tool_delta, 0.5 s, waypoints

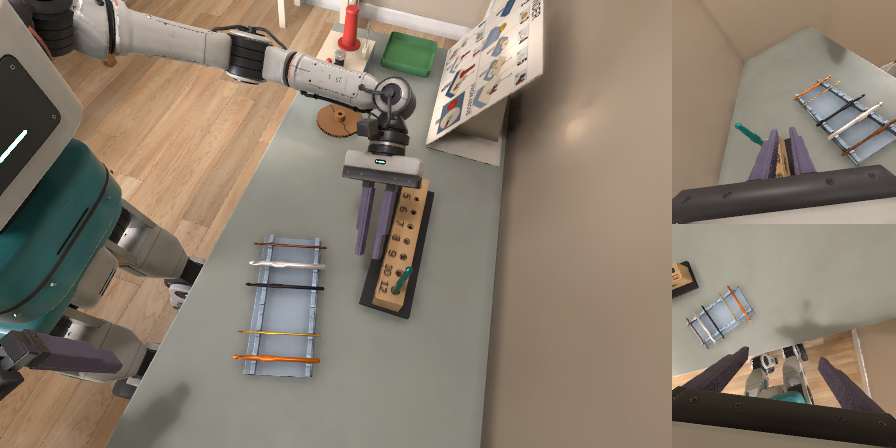R -266 424 5, 6 99 8, -67 10 -73, 128. L 94 555 263, -12 58 -80, -89 29 35, 21. Base. Camera 678, 6 87 49, 100 -7 0

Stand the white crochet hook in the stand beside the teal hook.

R500500500 L519528499481478531506 B500500500
